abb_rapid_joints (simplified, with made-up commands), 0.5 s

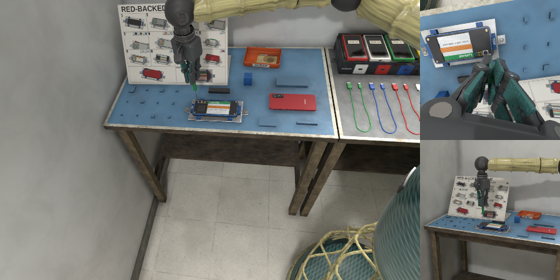R joints 91 23 91 79 91 92 -45, 863 -17 965, -1 0 -100, 98 19 -1, 6. Torso joints 629. Base. Camera 271 425 1585, 46 -37 -81, -72 -69 -9
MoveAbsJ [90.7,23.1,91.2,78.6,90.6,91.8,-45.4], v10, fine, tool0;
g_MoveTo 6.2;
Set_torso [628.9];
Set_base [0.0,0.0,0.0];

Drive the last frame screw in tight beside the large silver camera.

MoveAbsJ [90.0,23.0,92.2,78.7,89.5,92.4,-104.4], v10, fine, tool0;
g_MoveTo 0.0;
Set_torso [629.9];
